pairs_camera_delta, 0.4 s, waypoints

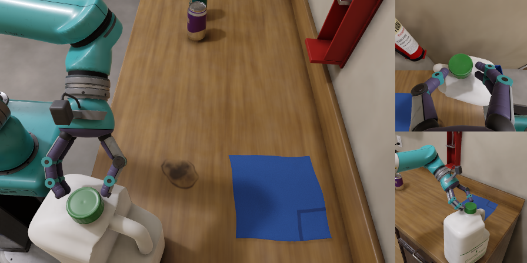R -158 79 420, -3 100 0, -100 -3 -3, 45, tips 0 -29 122, 10 31 123, -10 31 123. Camera 1596, 4 -57 -82

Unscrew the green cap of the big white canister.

position x=+0 y=+17 z=+0 rotation rx=-0.1 ry=+0.0 rz=-0.1 grip=+4 thumb thumb_x=+0 thumb_y=-3 thumb_z=+0 index index_x=+0 index_y=+1 index_z=+0 middle middle_x=+0 middle_y=+1 middle_z=+0
